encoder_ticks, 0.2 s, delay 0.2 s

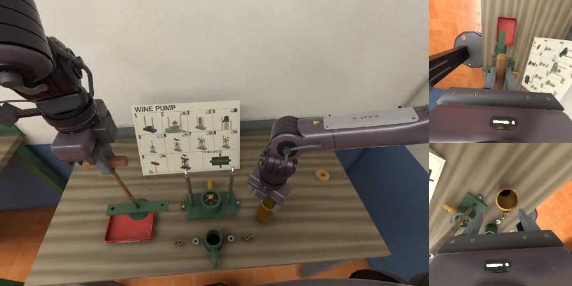R joints 93 52 -120 117 -64 -11 23, 381 -216 166, 1 0 -100, -78 -63 -1, 80. L joints 143 37 -124 121 -70 36 71, 404 154 432, 0 0 -100, 99 -10 0, 19. Torso joints 794. Base. Head -10 50. Camera 131 -16 781, 63 -12 -77, -18 -98 0
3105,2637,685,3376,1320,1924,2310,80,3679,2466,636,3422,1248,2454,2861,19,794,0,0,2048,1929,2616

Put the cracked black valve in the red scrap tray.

3088,2437,724,3346,1298,1940,2487,42,3685,2466,639,3421,1243,2462,2860,0,792,0,0,2048,1929,2616
